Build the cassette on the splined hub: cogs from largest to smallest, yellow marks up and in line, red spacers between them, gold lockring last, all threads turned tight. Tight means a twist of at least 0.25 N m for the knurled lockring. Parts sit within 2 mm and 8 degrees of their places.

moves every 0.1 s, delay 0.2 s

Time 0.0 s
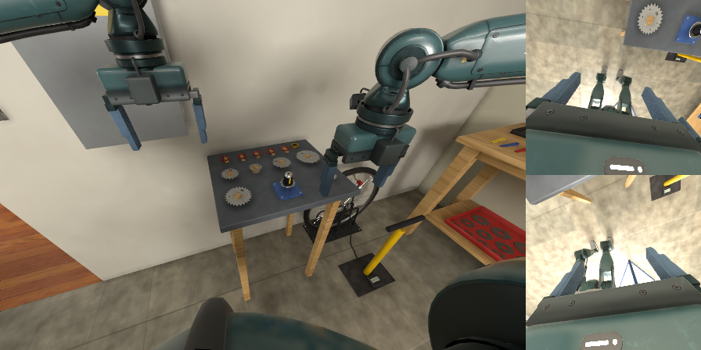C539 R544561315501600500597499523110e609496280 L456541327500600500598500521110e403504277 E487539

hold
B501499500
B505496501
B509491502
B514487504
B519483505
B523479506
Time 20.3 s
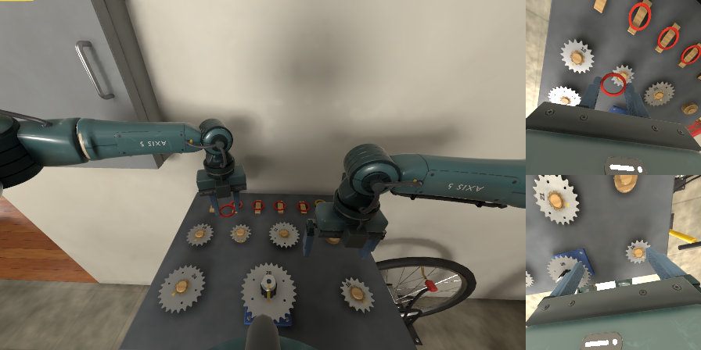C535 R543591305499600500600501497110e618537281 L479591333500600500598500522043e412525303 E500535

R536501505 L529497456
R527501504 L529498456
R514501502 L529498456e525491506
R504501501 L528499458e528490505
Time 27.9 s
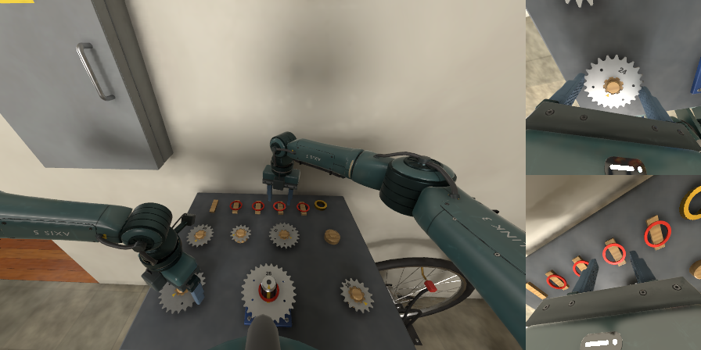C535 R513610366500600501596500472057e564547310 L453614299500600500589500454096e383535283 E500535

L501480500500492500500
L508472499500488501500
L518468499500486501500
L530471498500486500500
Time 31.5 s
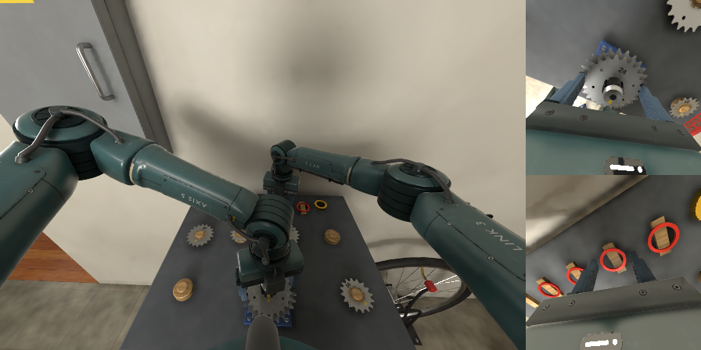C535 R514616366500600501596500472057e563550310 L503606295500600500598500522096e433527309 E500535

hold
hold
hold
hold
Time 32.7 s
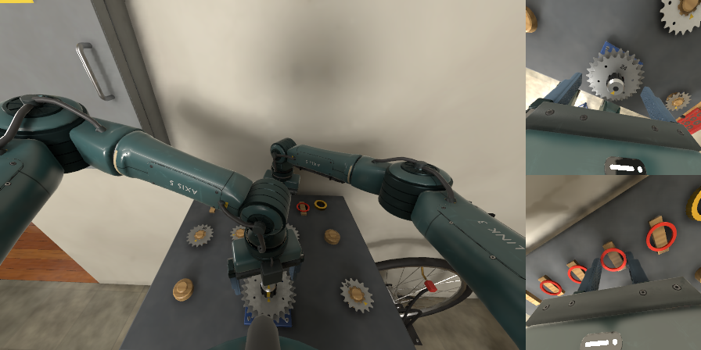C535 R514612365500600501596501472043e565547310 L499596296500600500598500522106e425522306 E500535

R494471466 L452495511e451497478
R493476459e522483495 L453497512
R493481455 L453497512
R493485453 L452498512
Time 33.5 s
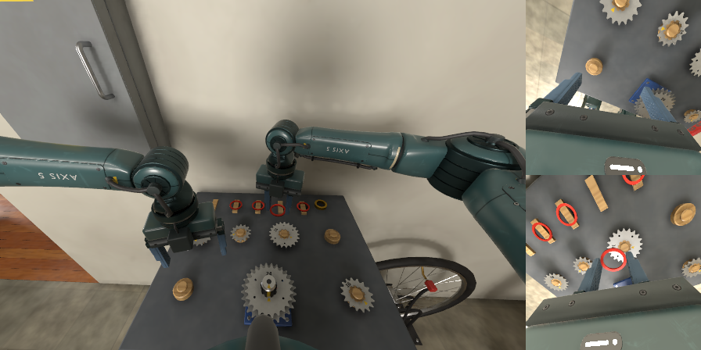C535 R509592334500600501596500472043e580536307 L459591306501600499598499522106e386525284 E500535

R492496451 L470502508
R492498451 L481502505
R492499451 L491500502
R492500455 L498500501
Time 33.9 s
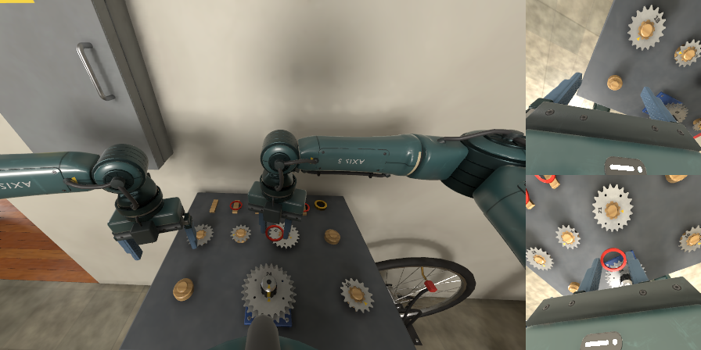C535 R506590312500600501596500472043e581534306 L444592310500600500598500522106e378528274 E500535

R494501462
R496504475
R498509489
R500511498499500500500
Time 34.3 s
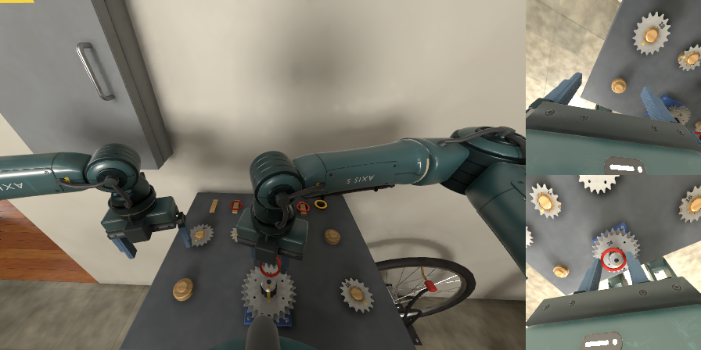C535 R503590295500600501596500472043e577534307 L443592310500600500598500522106e377528274 E500535

R500510500
R500507500
hold
hold
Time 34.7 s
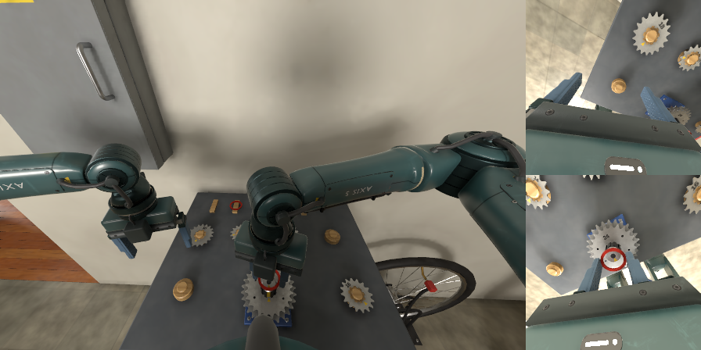C535 R503594293500600500596500472043e577536308 L443592310500600500598500522106e377528274 E500535

hold
R500502501 L505497509500500500460
R500504501 L510495519500500500460
R501506501 L515496529500500500460
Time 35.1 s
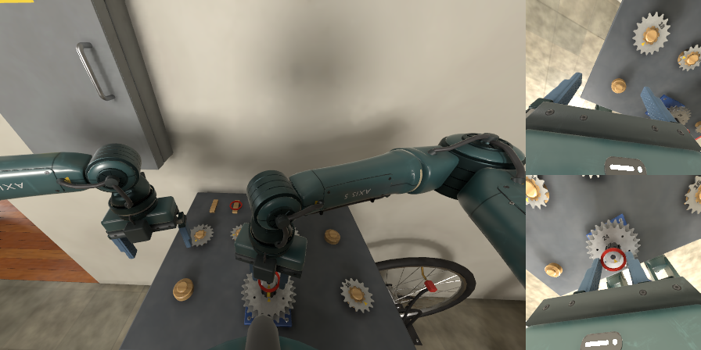C535 R503595293500600500596500472043e577537308 L443592310500600500598500522106e378527275 E500535

R500507500 L519498535500500500463
R500507500 L522501541
R500507500 L523503544e532497531
R500507500 L523506544e533499529
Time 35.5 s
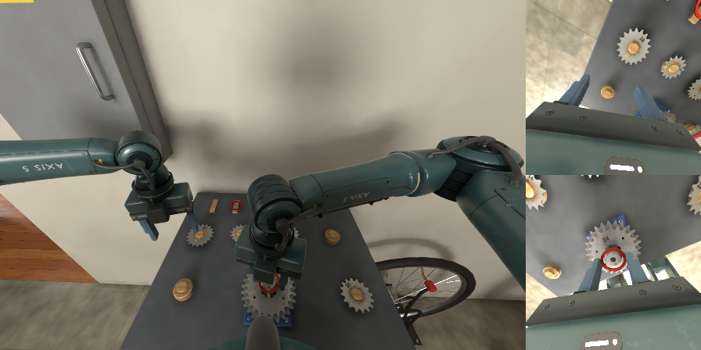C535 R503597293500600500596500472043e577538308 L450590324500600500598500522071e388526287 E500535

R500507500 L522508544e534502527
R500507500 L522511544
R500507500 L522513544
R500508500 L522516543
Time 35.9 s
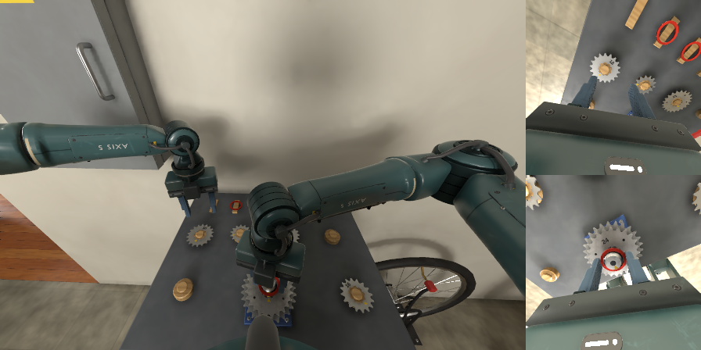C535 R503601293500600500596500472043e577540308 L460593343500600500598500522057e403527299 E500535

R500508500 L521519541
R500507500 L519522537
R500506500 L516525531
L511525522
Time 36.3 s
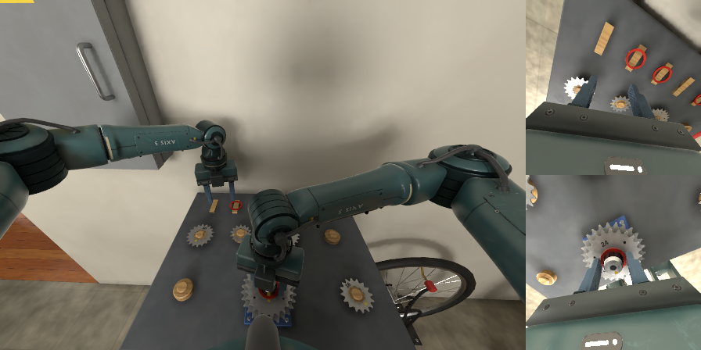C535 R503604293500600500596500472043e577542308 L470600360500600499598500522057e421534308 E500535

L506522514
L502513508
hold
hold
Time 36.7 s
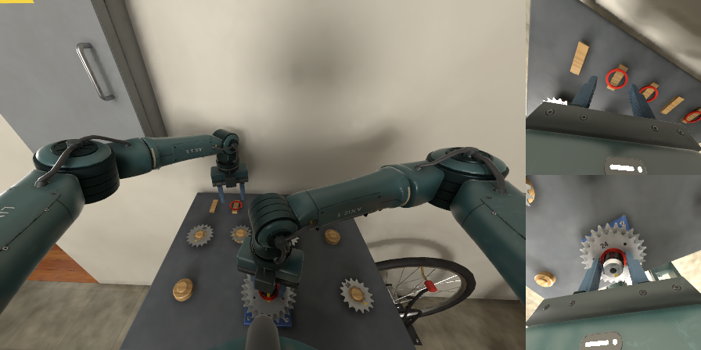C535 R503605293500600500596500472043e577542308 L474610369501600499598500522057e430541310 E500535

hold
R500500500500500500540
R500500500500500500540
R500499500500500500540
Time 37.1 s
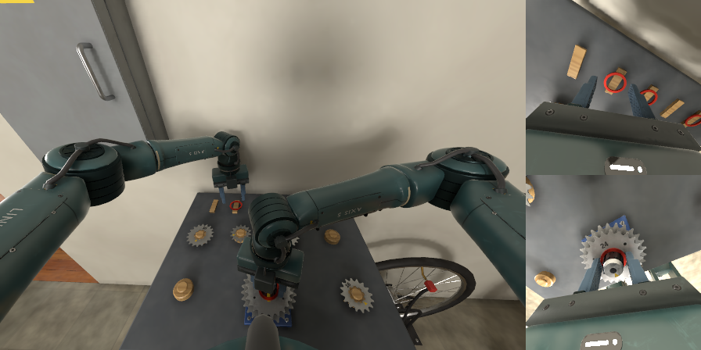C535 R503605293500600500596500472044e577542308 L474610369500600500598500522057e430541310 E500535

R500498500500499500540
R500492500500494500533
R500485501500489500500
R501478504500486500500
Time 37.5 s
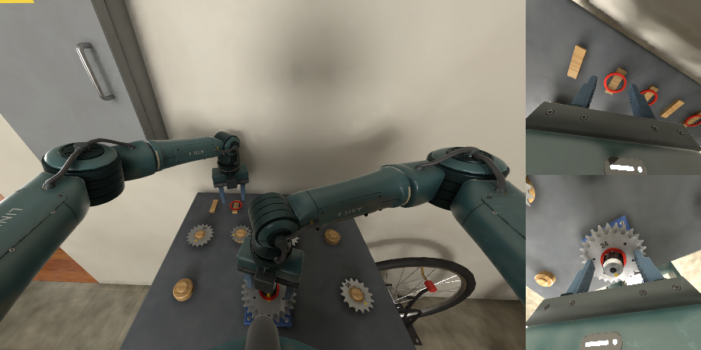C535 R503604293500600500596500473080e577541308 L474610369500600500598500522057e430541310 E500535

R503476510500483500500
R506482521500482500500
R510491531500482500500
R511498536500482500500
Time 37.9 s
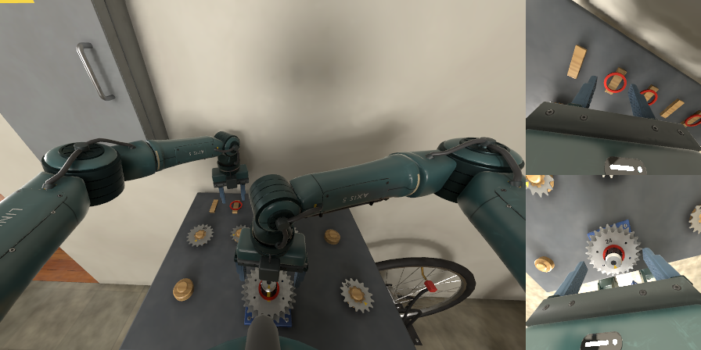C535 R504595296500600500600500496100e579537307 L474610369501600500598500522057e430541310 E500535

R512503537500481500500
R511506537500481500500
R511508536501482500500
R511511535501482500500
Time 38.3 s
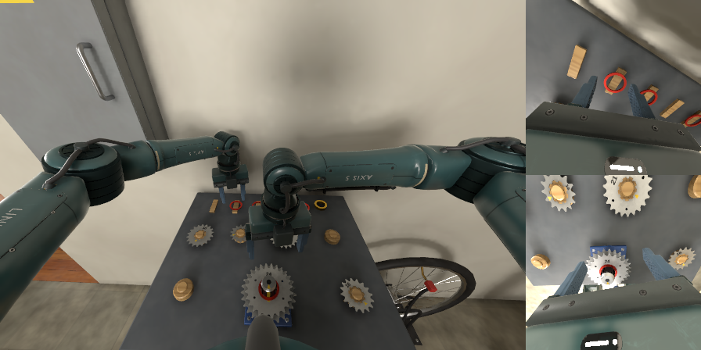C535 R509595312500600500597500523100e584538305 L474610369501600500598500522057e430541310 E500535

R511514533500481500500
R509517530501481500500
R507519526501482500500
R505519518500483500500
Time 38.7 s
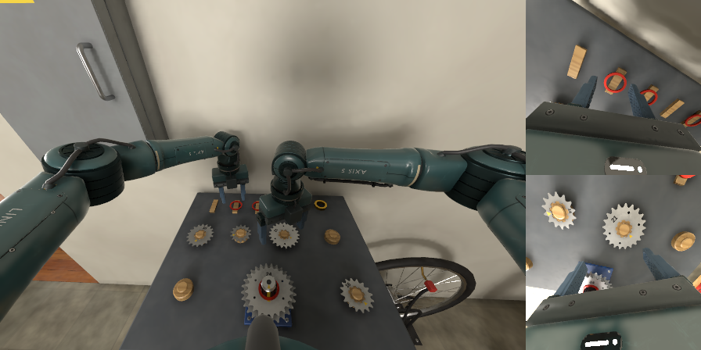C535 R513600327500600500587501549100e585542305 L474610369500600500598500522057e430541310 E500535

R504516511501485500500
R502510505501491500500
hold
hold
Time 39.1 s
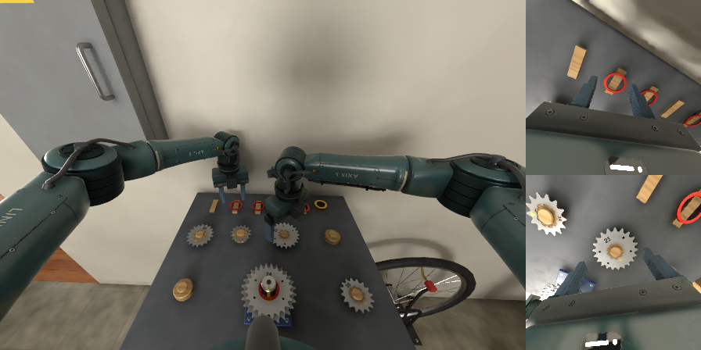C535 R515607333500600500574500568100e585545305 L474610369500600500598500522057e430541310 E500535

R500499500500500500500
hold
R500500500
R500501500
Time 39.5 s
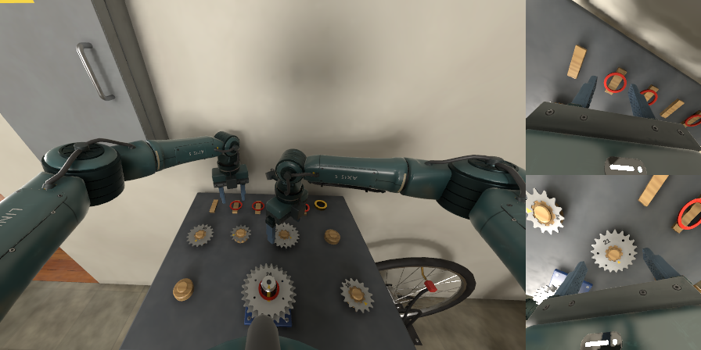C535 R515607334500600500573500569100e585545305 L474610369500600500598500522057e430541310 E500535

R500506501e500499500
R500511501
R500513501
R500513500
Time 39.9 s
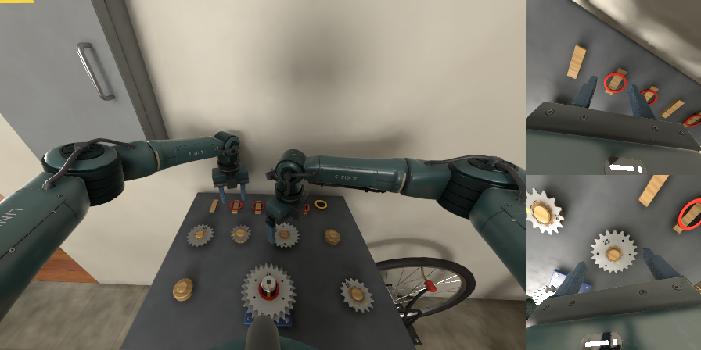C535 R515609334500600500573500569100e584545305 L474610369500600500598500522057e430541310 E500535

R500510500
R500506500
hold
R500501500
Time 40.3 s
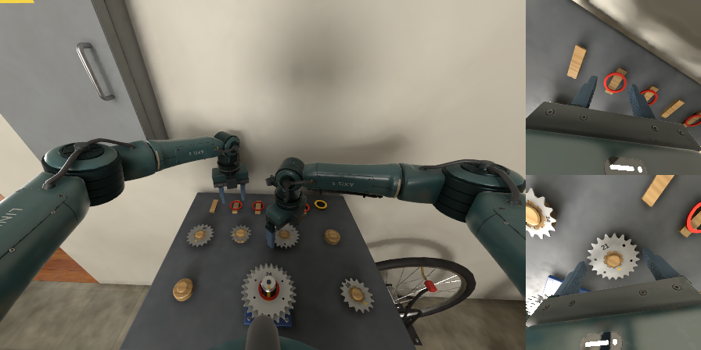C535 R515614334499600500573500568100e584547305 L474610369500600500598500522057e430541310 E500535

hold
hold
R500500500500500500471
hold
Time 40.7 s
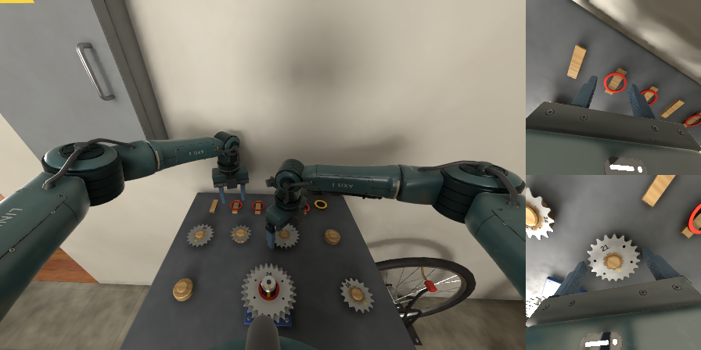C535 R515614334500600500573500569100e584547305 L474610369500600500598500522057e430541310 E500535

hold
hold
hold
hold
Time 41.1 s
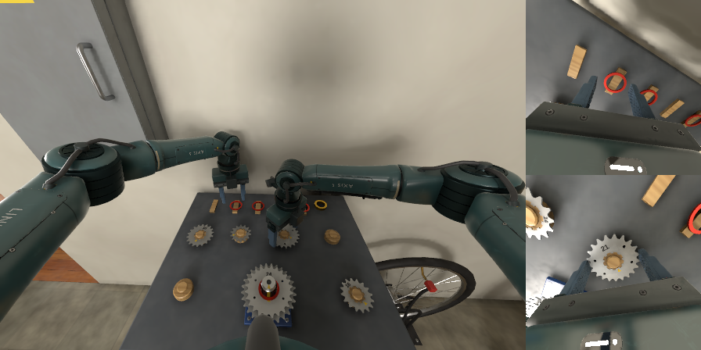C535 R515614334500600500573500569085e584547305 L474610369500600500598500522057e430541310 E500535

R500498500
R500492500500505500500
R500485499500511500500
R499477496500515500500
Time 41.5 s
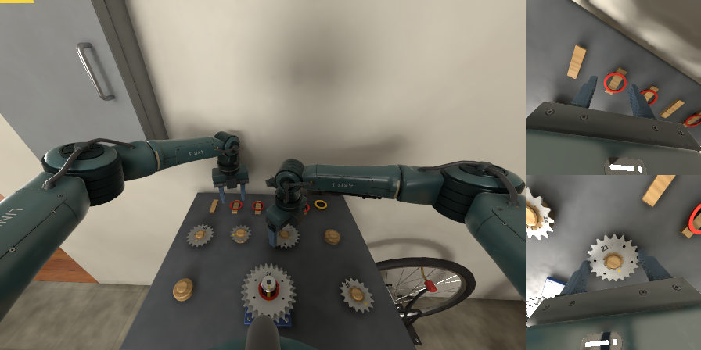C535 R515614334500600500573500568084e584547305 L474610369500600500598500522057e430541310 E500535

R497473492500517500500
R495473485500518500500
R493476477499519500500
R492480473499519500500
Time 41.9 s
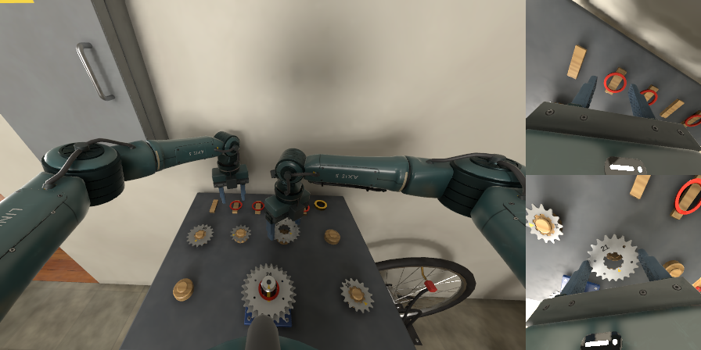C535 R514604332500600501587500549084e585542305 L474610369500600500598500522057e430541310 E500535

R491485470500518500500
R490488468500518500500
R489490467499518500500
R489493466499519500500
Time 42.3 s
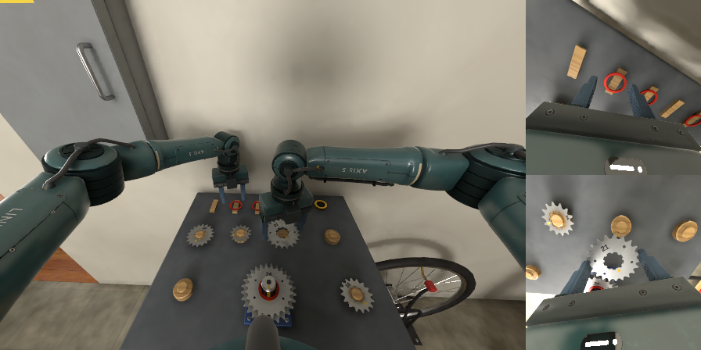C535 R511596319500600501597500524084e585538305 L474610369500600500598500522057e430541310 E500535

R490495466499519500500
R490497466500518500500e490494503
R490499467500518500500e488493503
R491501472499518500500e488496503
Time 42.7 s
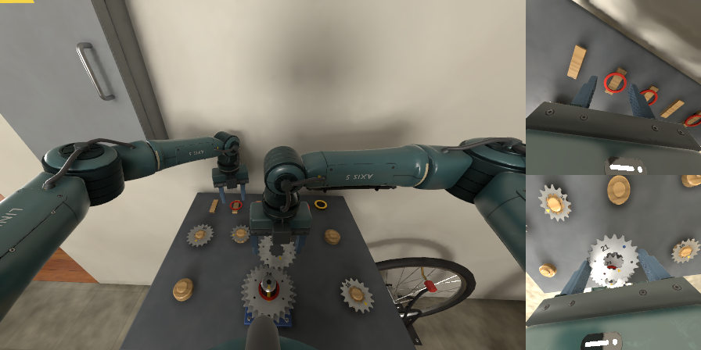C535 R507593305500600500600500496084e581536306 L474610369500600500598500522057e430541310 E500535

R493502478499516500500e490500503
R496506487500509500500
R499511495
R500508500
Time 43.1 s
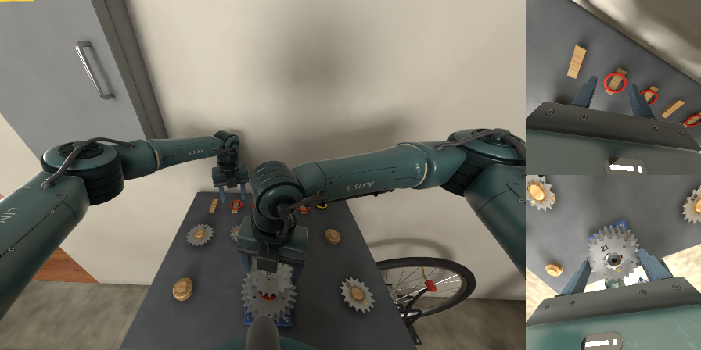C535 R503593294500600500596500472084e577535307 L474610369501600500598500522057e430541310 E500535

hold
hold
hold
R500503500 L501502499
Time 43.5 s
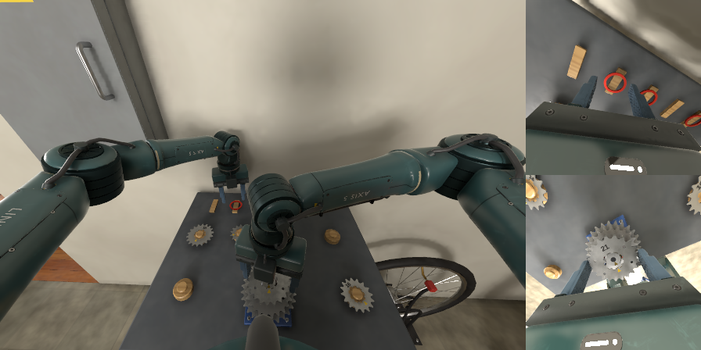C535 R503596293500600500596500472084e577537308 L474610369500600500598500522057e430541310 E500535

R500506500500501500500 L503504497
R500507500 L504505497
R500507500 L504505498
R500507500 L502508498
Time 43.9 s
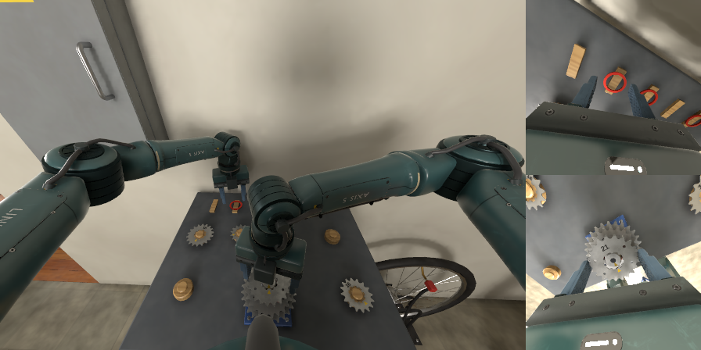C535 R503598293500600500596500471084e577538308 L475611368500600500598500522057e430541310 E500535

R500507500 L501510499
R500508500 L500509500
R500510500 L500506500
R500509500
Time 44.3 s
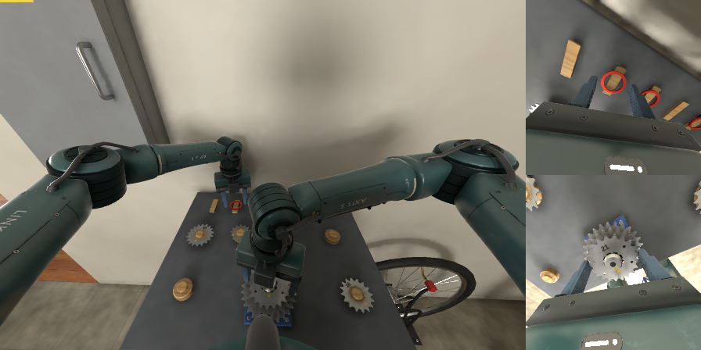C535 R503601293500600500596500471084e577540308 L476614368501600500598500522057e431543310 E500535

R500506500
R500503500
hold
hold
